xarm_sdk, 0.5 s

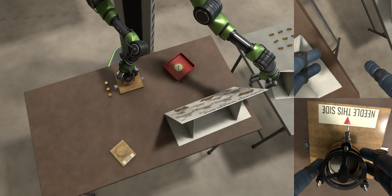R 408 120 70, 2 -3 -100, -71 70 -3, 50, tips 0 -34 145, 12 32 147, -12 34 146. L 289 827 113, 0 -1 -100, -1 100 -1, 64, tips 0 41 145, 12 -40 147, -12 -40 146. Base. Camera 1036 419 1341, -38 -12 -92, -27 96 -1
right.set_servo_cartesian([407.9, 119.7, 70.0, -178.1, -0.2, -134.4])
right.set_gripper_position(340)
right.move_thumb(0.0, -34.3, 145.4)
right.move_index(11.5, 32.1, 146.7)
right.move_middle(-11.5, 34.2, 146.4)
left.set_servo_cartesian([288.9, 826.6, 112.7, -179.6, -0.2, -179.5])
left.set_gripper_position(430)
left.move_thumb(0.0, 40.8, 145.1)
left.move_index(11.5, -40.2, 146.9)
left.move_middle(-11.5, -40.1, 146.3)
base.move(0.0, 0.0, 0.0)

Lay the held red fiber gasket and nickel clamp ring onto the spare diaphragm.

right.set_servo_cartesian([407.8, 119.5, 69.7, -178.0, -0.2, -134.4])
right.set_gripper_position(236)
right.move_thumb(0.0, -24.7, 143.6)
right.move_index(11.5, 25.9, 145.7)
right.move_middle(-11.5, 25.2, 145.5)
left.set_servo_cartesian([316.6, 821.4, 109.4, -179.8, 0.0, -179.5])
left.set_gripper_position(435)
left.move_thumb(0.0, 41.0, 145.1)
left.move_index(11.5, -39.9, 146.9)
left.move_middle(-11.5, -40.4, 146.3)
base.move(0.1, -0.1, 0.0)
